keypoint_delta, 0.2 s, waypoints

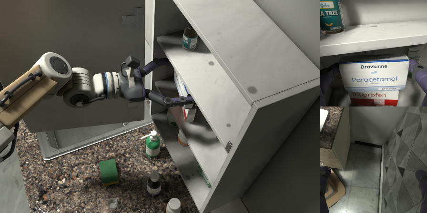R -356 759 -422, 66 73 18, 45 -19 -87, 126, tips 0 -74 146, 0 74 147. L 74 570 472, 97 12 23, 23 0 -97, 99, tips 0 59 147, 0 -57 147. Camera 2121, 4 82 57, 100 -4 0

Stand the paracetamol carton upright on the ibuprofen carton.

R500500500 L510501507498499519500498489t500490501i500514501
